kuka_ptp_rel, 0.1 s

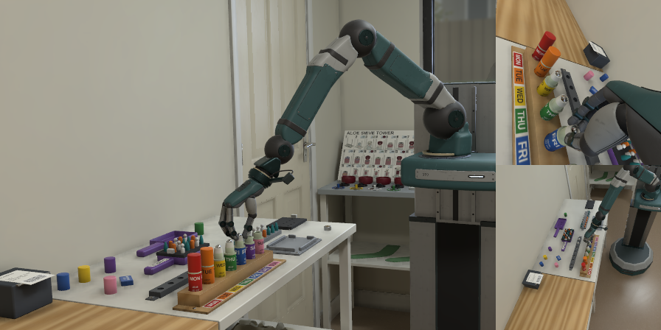R joints 42 44 103 -5 0, 524 -392 109, 2 -2 -100, 75 -66 2, 11, tips 14 34 124, 22 59 126, 3 61 125. Torso joints 736. Base. Camera 1925 463 487, -86 -50 -12, -50 86 -4

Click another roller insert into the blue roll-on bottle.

PTP_REL {A1 0.01, A2 0.14, A3 -0.02, A4 -0.12, A5 0.00}
GRIP(15.0)
SET_thumb({thumb_x 0.0, thumb_y -2.4, thumb_z 0.1})
SET_index({index_x 0.0, index_y 2.6, index_z 0.1})
SET_middle({middle_x -0.2, middle_y 2.2, middle_z 0.3})
